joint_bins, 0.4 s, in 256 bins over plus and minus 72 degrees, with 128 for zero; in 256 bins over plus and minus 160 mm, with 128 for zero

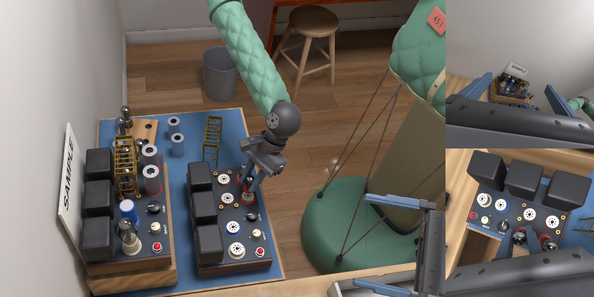R joints 84 32 -108 118 -132 69 -96, 687 1 136, 43 11 -90, 24 -97 -1, 26. L joints -32 99 30 123 6 5 -68, 735 369 518, 74 -66 -12, -58 -71 40, 110. Torso joints 782. Base. Camera 1064 508 1061, -31 -54 -78, -89 45 4

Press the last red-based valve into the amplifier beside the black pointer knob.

126 128 127 126 125 127 129 34 128 128 128 128 128 128 128 255 128 128 128 128
